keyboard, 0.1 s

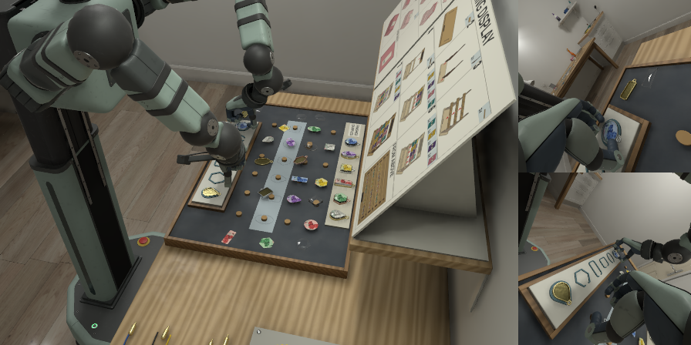R -82 723 829, 1 100 0, 11 -1 99, 21, tips 14 16 91, 14 63 92, 5 36 62, -9 34 55. L -66 766 1088, 0 100 1, 82 1 -57, 20, tips 14 -17 90, 14 -62 91, 5 -36 62, -8 -34 55. Base. Camera 805, -2 65 76, 100 3 0

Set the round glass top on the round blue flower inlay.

R> a1 s5 x1 L> d7 r4 w3 e4 z3 thumb 0 2 0 index -1 -1 0
